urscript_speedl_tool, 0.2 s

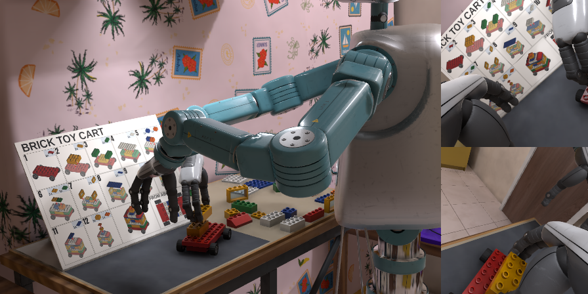R -57 492 1423, 18 98 -6, -28 -1 -96, 57, tips 17 11 125, 24 83 125, 7 83 125. L -143 442 1281, 0 100 -1, 76 0 -65, 80, tips 16 1 124, 24 -95 126, 7 -95 125. Base. Camera 585, -1 23 97, 100 2 0

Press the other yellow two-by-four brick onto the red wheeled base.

speedl(in_tool([0.000, -0.002, 0.001, 0.00, 0.00, 0.00]), a=5) # right
rq_move(142) # right
set_thumb([0.000, 0.000, 0.000]) # right
set_index([0.000, 0.000, 0.000]) # right
set_middle([0.000, 0.000, 0.000]) # right
speedl(in_tool([0.000, 0.000, 0.000, 0.00, 0.00, 0.00]), a=5) # left
rq_move(42) # left
set_thumb([0.000, 0.000, 0.000]) # left
set_index([0.000, 0.000, 0.000]) # left
set_middle([0.000, 0.000, 0.000]) # left
set_base([0.000, 0.000, 0.00])
